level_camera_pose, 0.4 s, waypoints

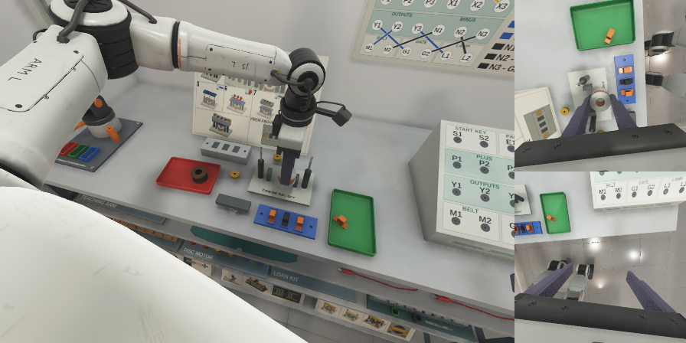R 370 277 35, 0 100 0, 87 0 -49, 128. L 78 434 372, 0 100 0, -28 0 -96, 47. Base. Head 29 49. Camera 532, 0 76 65, 100 0 0
R592569259500600500587500451128 L520608343500600500472500404047 B500500500 E500500

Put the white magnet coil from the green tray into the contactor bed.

L518612352500600500472500404037
